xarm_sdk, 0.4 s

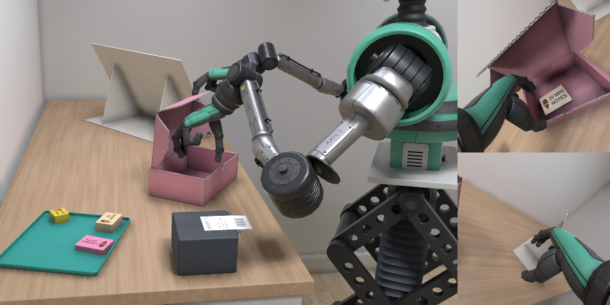R 566 -191 1012, 33 2 -94, 94 8 33, 66, tips 15 6 125, 24 87 126, 6 87 125, -10 40 66, -21 39 60. L 460 138 969, -1 2 -100, -100 -1 1, 74, tips 15 -2 124, 24 -91 125, 6 -92 125, -10 -40 66, -21 -39 60. Base. Camera -6 1339 1403, 30 -90 -31, -94 -33 5
right.set_servo_cartesian([566.5, -190.8, 1011.7, 160.4, 0.3, 94.7])
right.set_gripper_position(582)
right.move_thumb(15.1, 6.2, 124.9)
right.move_index(23.6, 86.7, 125.6)
right.move_middle(5.9, 87.2, 125.4)
right.move_ring(-10.3, 39.8, 66.1)
right.move_little(-21.4, 38.6, 59.6)
left.set_servo_cartesian([460.2, 137.7, 968.6, 179.6, 1.0, -89.4])
left.set_gripper_position(659)
left.move_thumb(14.9, -2.2, 124.5)
left.move_index(23.9, -91.3, 125.4)
left.move_middle(5.9, -91.9, 125.1)
left.move_ring(-9.8, -40.4, 65.6)
left.move_little(-21.4, -38.9, 60.0)
base.move(0.0, 0.0, 0.0)

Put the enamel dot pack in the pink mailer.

right.set_servo_cartesian([566.0, -190.3, 1012.3, 160.4, 0.4, 94.6])
right.set_gripper_position(579)
right.move_thumb(15.2, 6.3, 124.9)
right.move_index(23.6, 85.8, 124.8)
right.move_ring(-10.4, 39.7, 66.1)
right.move_little(-21.0, 39.1, 59.1)
left.set_servo_cartesian([431.8, 225.4, 974.4, 179.4, 1.0, -89.4])
left.set_gripper_position(660)
left.move_thumb(15.0, -2.1, 124.4)
left.move_index(24.0, -91.8, 125.4)
left.move_middle(6.0, -91.7, 125.1)
left.move_ring(-9.9, -40.4, 65.4)
left.move_little(-21.2, -38.8, 59.8)
base.move(0.1, 0.1, 0.0)
